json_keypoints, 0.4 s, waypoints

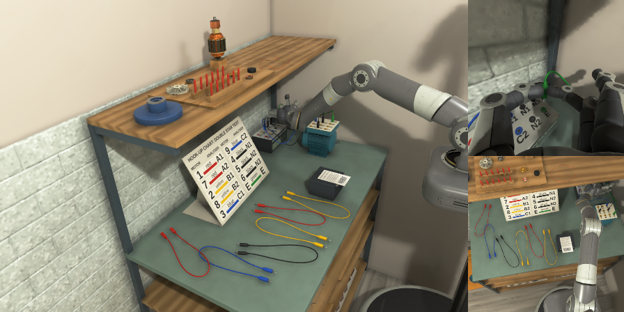R 890 -404 174, 68 -71 -20, -72 -69 0, 3, tips 0 -16 158, 30 95 176, 0 11 160, -30 101 174. Base. Camera 160 1200 910, 47 -73 -49, -86 -51 -6
{"arm": {"points": [808.4, -319.3, 197.7, 898.2, -396.0, 173.5, 881.3, -412.2, 173.5], "thumb": [0.0, -15.8, 158.1], "index": [30.3, 94.8, 176.0], "middle": [0.0, 10.9, 160.4], "ring": [-30.3, 101.1, 174.5]}, "base": [0.0, 0.0, 0.000]}

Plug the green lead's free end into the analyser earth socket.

{"arm": {"points": [815.1, -325.0, 160.2, 904.3, -402.0, 135.4, 890.0, -416.0, 135.2], "thumb": [0.0, 1.3, 147.0], "index": [30.3, 94.0, 175.9], "middle": [0.0, -16.0, 141.2], "ring": [-30.3, 108.0, 170.0]}}
